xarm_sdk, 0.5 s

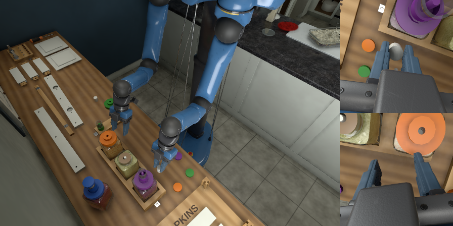R 590 68 1067, 33 12 -94, 34 -94 -1, 54. L 571 337 1067, 34 7 -94, 18 -98 -1, 23. Base. Camera 803 640 1913, -43 -45 -78, -74 68 1
right.set_servo_cartesian([589.8, 67.7, 1067.1, -179.6, -20.5, 19.9])
right.set_gripper_position(486)
left.set_servo_cartesian([571.2, 336.8, 1067.1, -179.6, -20.2, 10.0])
left.set_gripper_position(209)
base.move(0.0, 0.0, 0.0)

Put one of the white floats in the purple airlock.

right.set_servo_cartesian([524.2, -54.2, 1015.5, -180.0, -20.2, 12.6])
left.set_servo_cartesian([633.6, 323.5, 1156.0, -179.8, -21.7, 8.1])
left.set_gripper_position(187)
